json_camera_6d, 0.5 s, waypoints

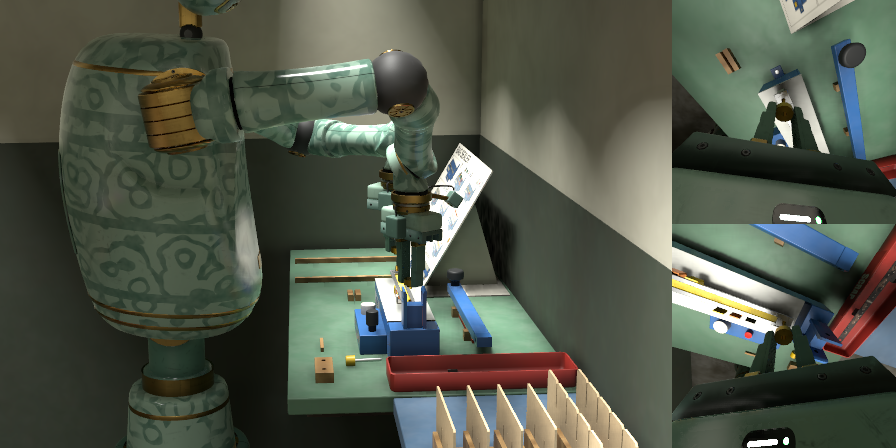R 130 94 1788, 0 98 21, 60 17 -79, 24. L 121 44 2021, 2 98 22, 82 11 -56, 22. Base. Camera 1425, -1 -98 -21
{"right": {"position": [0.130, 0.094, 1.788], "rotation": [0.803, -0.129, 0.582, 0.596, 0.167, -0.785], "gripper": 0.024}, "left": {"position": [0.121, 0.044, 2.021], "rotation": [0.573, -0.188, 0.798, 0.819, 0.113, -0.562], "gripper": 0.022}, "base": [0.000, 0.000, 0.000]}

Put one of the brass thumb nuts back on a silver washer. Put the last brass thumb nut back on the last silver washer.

{"right": {"position": [0.129, 0.117, 1.793], "rotation": [0.803, -0.129, 0.582, 0.596, 0.167, -0.785], "gripper": 0.015}, "left": {"position": [0.120, 0.068, 2.026], "rotation": [0.576, -0.180, 0.797, 0.817, 0.114, -0.565], "gripper": 0.014}, "base": [0.000, 0.000, 0.000]}
